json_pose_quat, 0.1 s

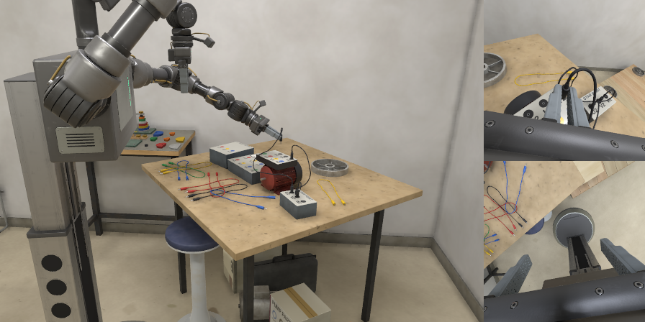R 312 55 524, 0 0 -100, 0 -100 0, 110. L 684 382 255, 80 -36 -47, -42 -91 0, 10. Base. Camera 367 -1183 709, 10 94 -34, 99 -10 0
{"right": {"position": [0.312, 0.055, 0.524], "rotation": [0.000, -1.000, -0.001, 0.000], "gripper": 0.110}, "left": {"position": [0.684, 0.382, 0.255], "rotation": [0.108, 0.838, -0.183, 0.503], "gripper": 0.010}, "base": [0.000, 0.000, 0.000]}

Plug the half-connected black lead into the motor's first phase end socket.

{"right": {"position": [0.312, 0.054, 0.524]}, "left": {"gripper": 0.000}}
